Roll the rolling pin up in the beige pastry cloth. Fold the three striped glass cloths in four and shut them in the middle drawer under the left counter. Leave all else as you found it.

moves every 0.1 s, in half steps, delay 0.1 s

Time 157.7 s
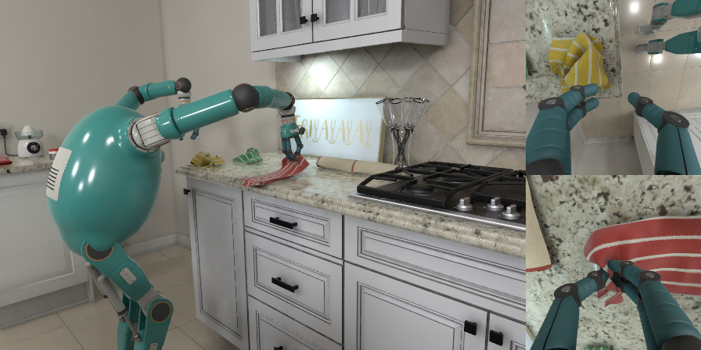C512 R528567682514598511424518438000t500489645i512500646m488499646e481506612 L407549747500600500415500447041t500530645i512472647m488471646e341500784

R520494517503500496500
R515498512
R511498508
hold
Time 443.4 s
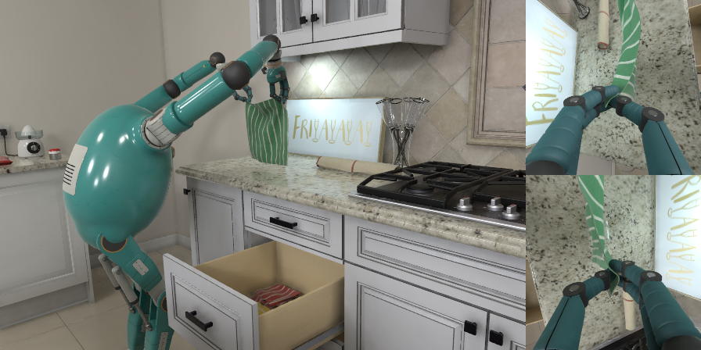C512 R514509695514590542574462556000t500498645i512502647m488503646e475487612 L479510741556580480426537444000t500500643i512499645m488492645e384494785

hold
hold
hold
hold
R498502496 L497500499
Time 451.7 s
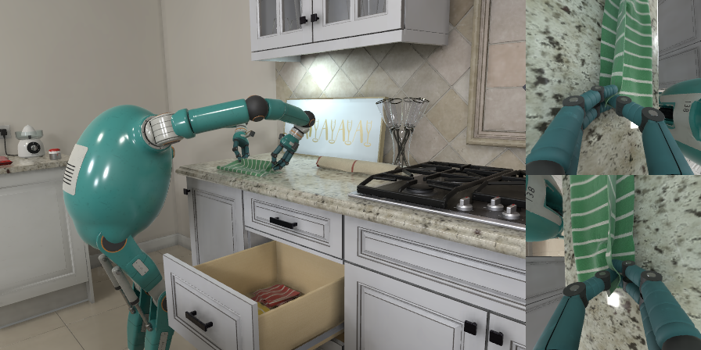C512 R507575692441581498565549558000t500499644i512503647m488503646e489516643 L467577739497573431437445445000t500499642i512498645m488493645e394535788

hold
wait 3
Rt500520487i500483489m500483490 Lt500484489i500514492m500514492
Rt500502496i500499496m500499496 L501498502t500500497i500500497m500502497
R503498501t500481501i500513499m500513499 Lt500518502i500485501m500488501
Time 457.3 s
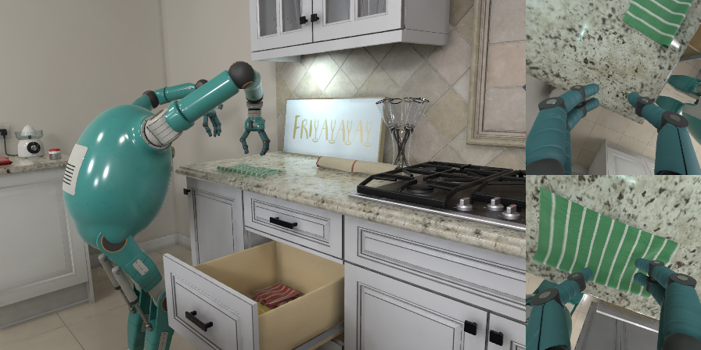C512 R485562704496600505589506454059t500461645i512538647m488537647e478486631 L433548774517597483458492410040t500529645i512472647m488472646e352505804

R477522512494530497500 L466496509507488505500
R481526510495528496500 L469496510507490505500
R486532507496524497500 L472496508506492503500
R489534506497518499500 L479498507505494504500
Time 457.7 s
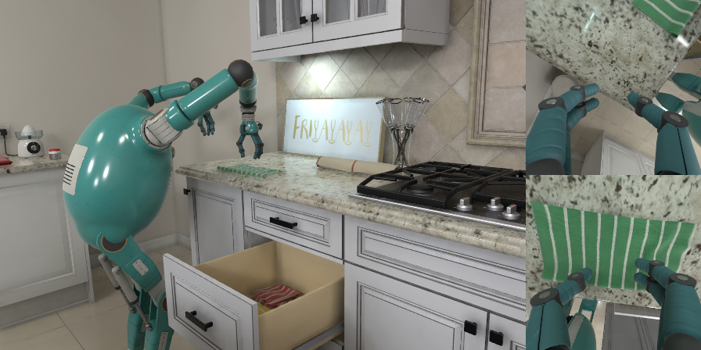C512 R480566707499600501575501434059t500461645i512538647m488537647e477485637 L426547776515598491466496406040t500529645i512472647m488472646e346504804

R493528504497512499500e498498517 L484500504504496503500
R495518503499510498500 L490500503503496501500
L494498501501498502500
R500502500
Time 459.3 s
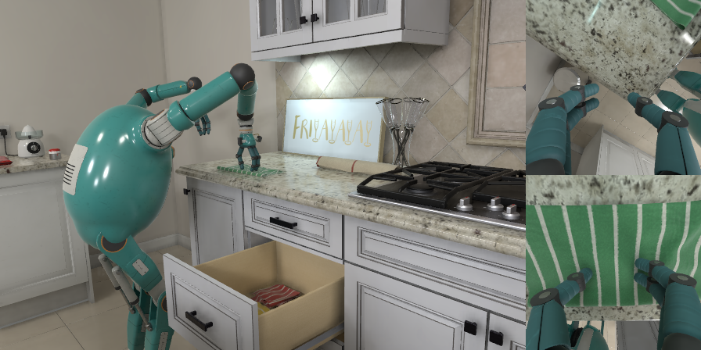C512 R478579708500600500567499426060t500461645i512538647m488538647e478487643 L422547777513599494470498405040t500529645i512472647m488472646e344503804

hold
Rt500504501i500496500m500496500
Rt500505500i500495500m500495500
hold
Rt500505500i500495500m500495500
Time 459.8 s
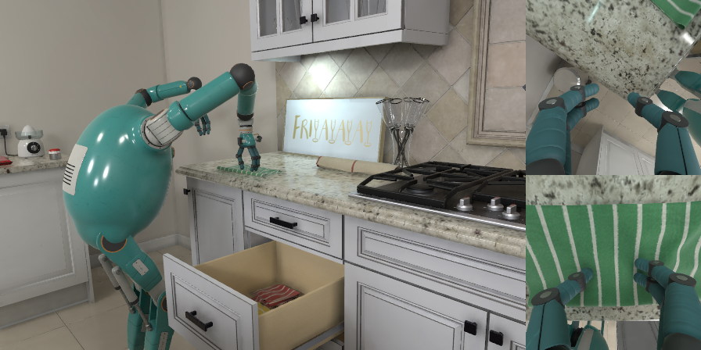C512 R478579708500600500567500426056t500463646i512537647m488536647e478487643 L422547777513599494470498405040t500529645i512472647m488472646e344503804

Rt500505500i500495500m500495500
Rt500505500i500495500m500495500
Rt500505500i500495500m500495500
Rt500505500i500495500m500495500
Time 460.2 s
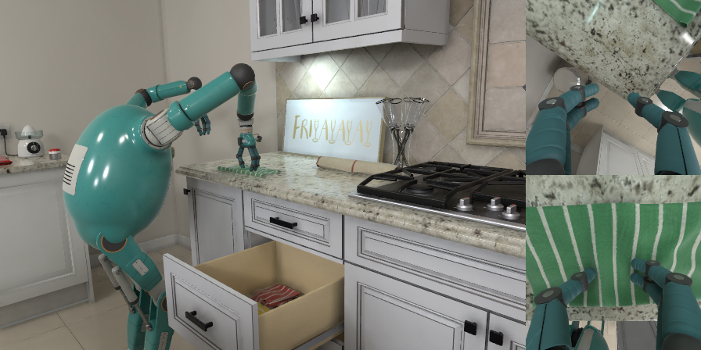C512 R478579708500600500567500426049t500467645i512533647m488532647e478487643 L422547777513599494470498405040t500529645i512472647m488472646e344503804

Ri500495500m500495500
Rt500505500i500495500m500495500
Ri500495500m500495500
Rt500505500i500495500m500495500
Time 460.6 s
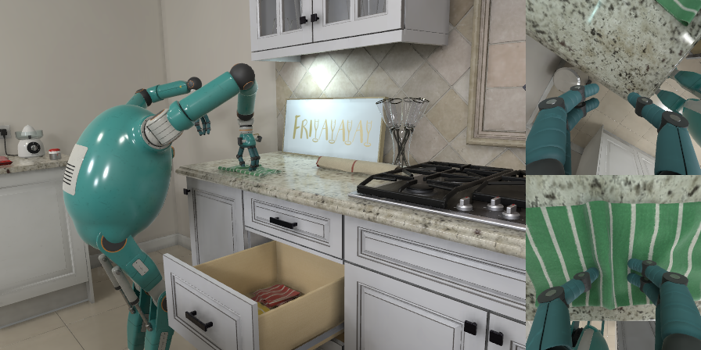C512 R478579708500600500567500426039t500471645i512528647m488527647e478487643 L422547777513599494470498405040t500529645i512472647m488472646e344503804

Rt500504500i500495500m500495500
Rt500504500i500495500m500495500
Rt500504500i500495500m500495500
Rt500504500i500495500m500495500
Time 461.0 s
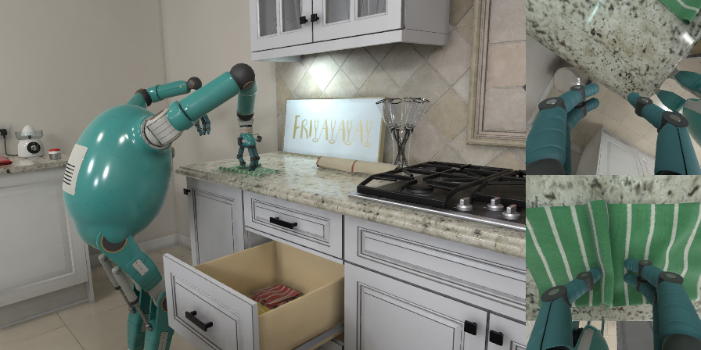C512 R478579708500600500567500426029t500475645i512522647m488521647e478487643 L422547777513599494470498405040t500529645i512472647m488472646e344503804

Rt500504500i500495500m500495500
Rt500504500i500495500m500495500
Rt500504500i500495500m500495500
Rt500504500i500495500m500495500
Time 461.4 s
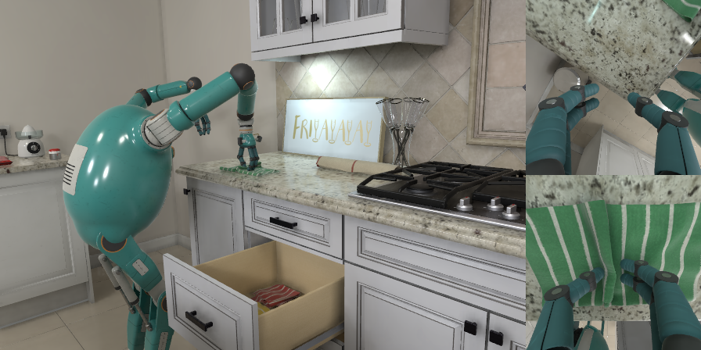C512 R478579708500600500567500426022t500479645i512518647m488517647e478487643 L422547777513599494470498405040t500529645i512472647m488472646e344503804

Rt500504500i500495500m500495500
Rt500504500i500495500m500495500
Rt500504500i500495500m500495500
Rt500504500i500495500m500495500
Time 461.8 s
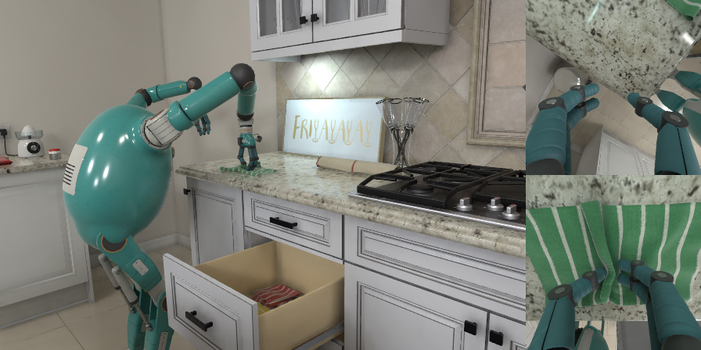C512 R478579708501600500567500426012t500483645i512512647m488511647e478487643 L422547777513599494470498405040t500529645i512472647m488472646e344503804

Rt500504500i500495500m500495500
Rt500504500i500495500m500495500
R501508497t500499500i500494500m500494500
Rt500499500i500494500m500494500
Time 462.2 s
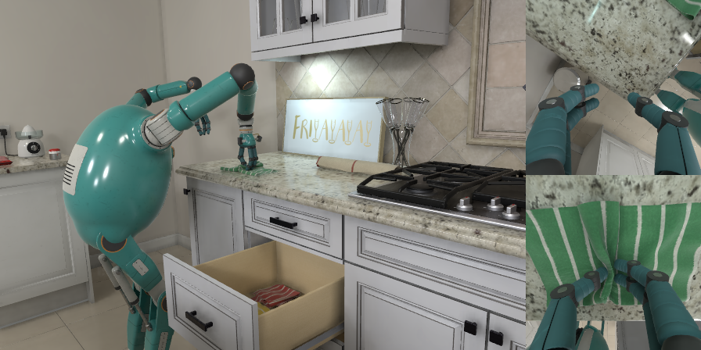C512 R478579708501600500567500426006t500485646i512508647m488508647e478487643 L422547777513599494470498405040t500529645i512472647m488472646e344503804

Ri500493499m500493499
Rt500504499i500497499m500496499
Rt500513495i500491495m500491495
Rt500521491i500486492m500486492
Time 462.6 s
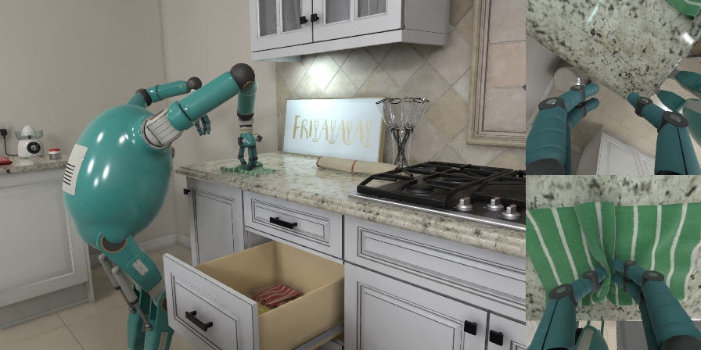C512 R479579707501600500567499426005t500482646i512505647m488504647e478487643 L422547777513599494470498405040t500529645i512472647m488472646e344503804

Rt500523489i500484491m500483491
Rm500485492
Rt500521490
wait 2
R501502497
R501496497
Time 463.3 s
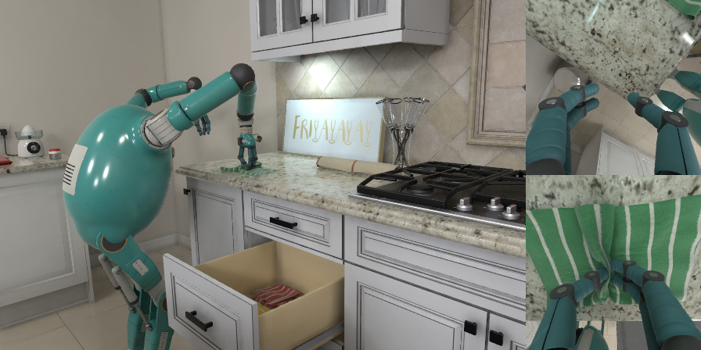C512 R478579708500600500567500426000t500485645i512503645m488502646e478487643 L422547778513599494470498405040t500529645i512472647m488472646e344503804

R502488499
R500478500i500486493
R500468500
R501464502
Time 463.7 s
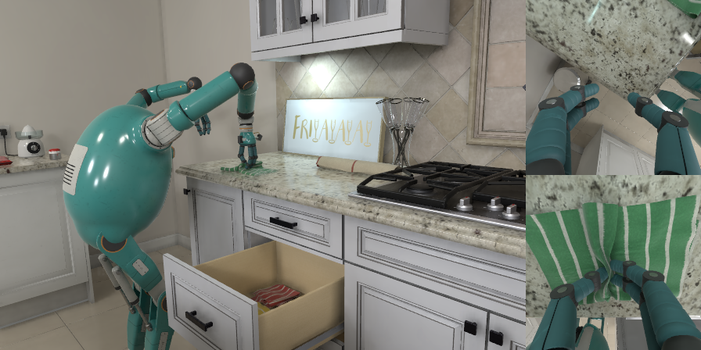C512 R478577707500600500567499426000t500485645i512502645m488502646e478486642 L422547778513599494470498405040t500529645i512472647m488472646e344503804

R503464501e490484494
R500462500e489482492
R500462500e491486491
R501462502
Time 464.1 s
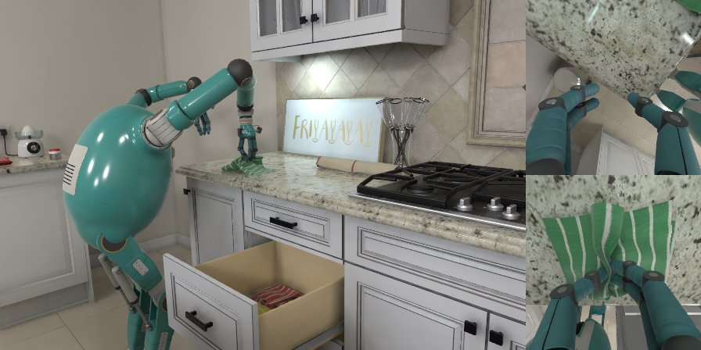C512 R478568707500600500567500426000t500485645i512502645m488502646e476483640 L422547778513599494470498405040t500529645i512472647m488472646e344503804

R502462499e500498487
R500460500501502502500e504504482
R502462499e501502486
R501464497
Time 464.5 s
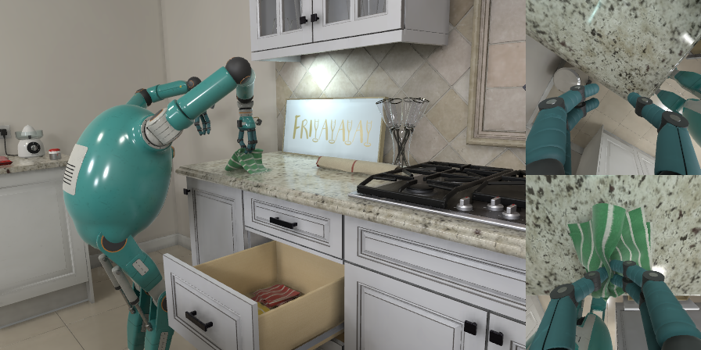C512 R478560707500600500567500426000t500485645i512502645m488502646e475482637 L422547778513599494470499405040t500529645i512472647m488472646e344503804

R501462497
R502462499501500502500
R501462497501502502500
R501462497
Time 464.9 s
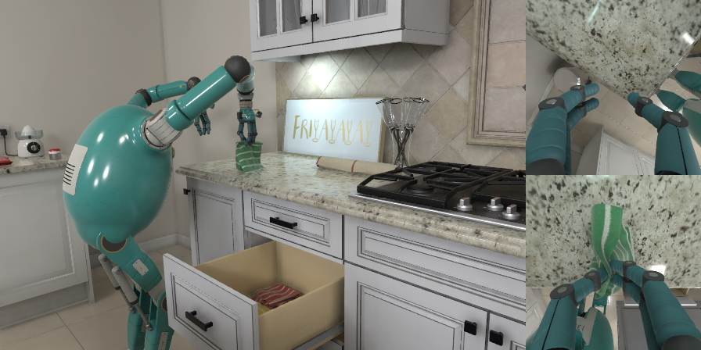C512 R478551707499600501567501426000t500485645i512502645m488502646e475481634 L422547778513599494470498405040t500529645i512472647m488472646e344503804

R501462497
R501464497501500502500
R501470497
R501474497
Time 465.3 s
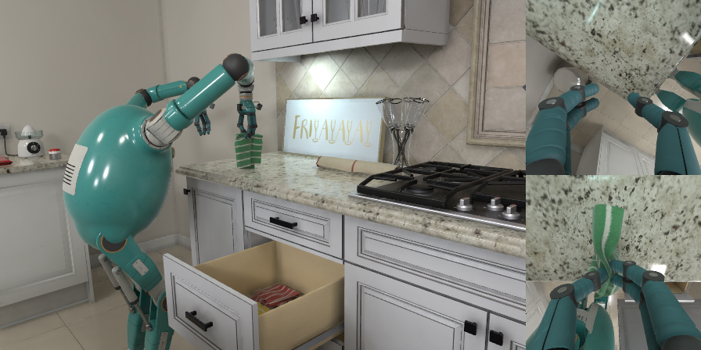C512 R478543706498600502566503425000t500485645i512502645m488502646e473479633 L422547778513599494470498405040t500529645i512472647m488472646e344503804

R499482498
R499488498e506508494
R500494500502502499500
hold
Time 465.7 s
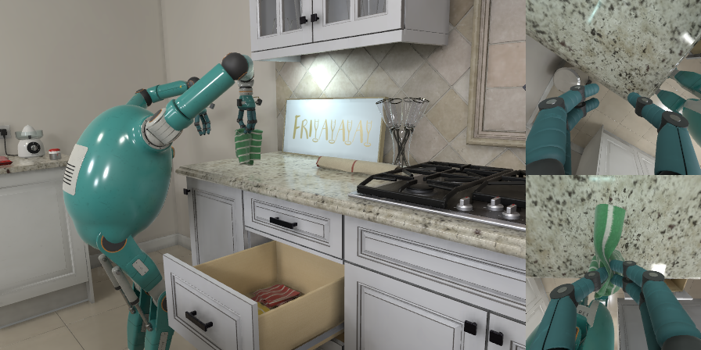C512 R478539706498600502566503425000t500485645i512502645m488502646e473479632 L422547778513599494470498405040t500529645i512472647m488472646e344503804

R500500500500500500500
hold
hold
hold
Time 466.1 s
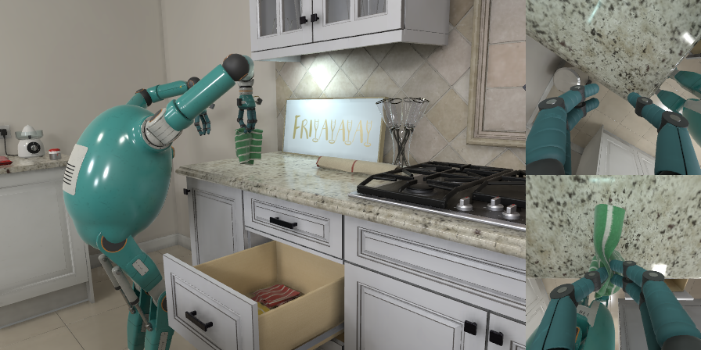C512 R478538706498600502566503425000t500485645i512502645m488502646e474480631 L422547778513599494470498405040t500529645i512472647m488472646e344503804

hold
hold
hold
hold
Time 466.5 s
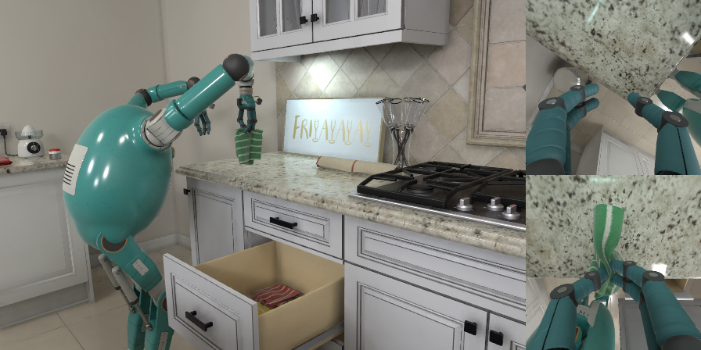C512 R478539706498600502566503425000t500485645i512502645m488502646e474480631 L422547778513599494470498405040t500529645i512472647m488472646e344503804

hold
hold
hold
hold
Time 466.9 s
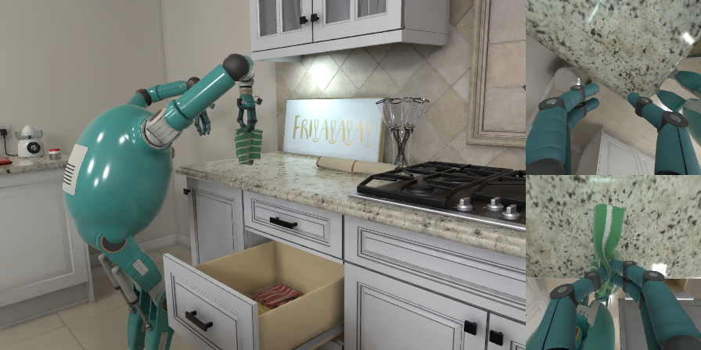C512 R478539706498600502566503425000t500485645i512502645m488502646e474480631 L422547778513599494470498405040t500529645i512472647m488472646e344503804

hold
hold
R501498497510500488500
R503496496519500476500
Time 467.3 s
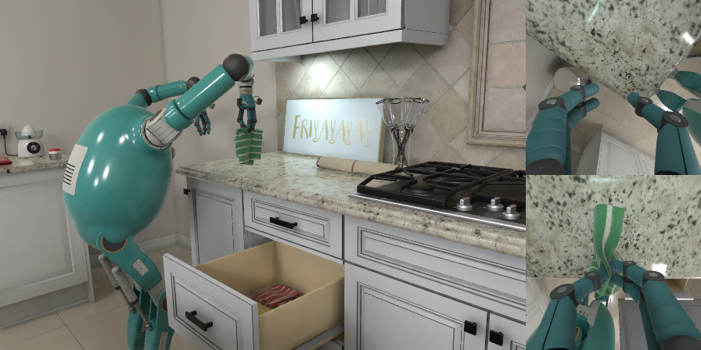C512 R479539706499600503566503425000t500485645i512502645m488502646e474480631 L422547778513599494470498405040t500529645i512472647m488472646e344503804

R502494495524500472500e502510449
R502494495523500470500e508520451 L500500500
R503494494523498470500
R502496495524498472500e502518456
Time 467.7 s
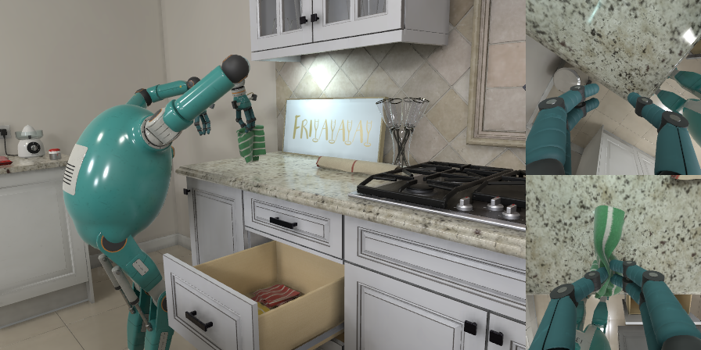C512 R480538705521596519566501425000t500485645i512502645m488502646e474482622 L422547778513599494470498405040t500529645i512472647m488472646e344503804

R500494496524500472500
R502496495524500472500e504522464
R502496495524500472500
R503498494524500472500
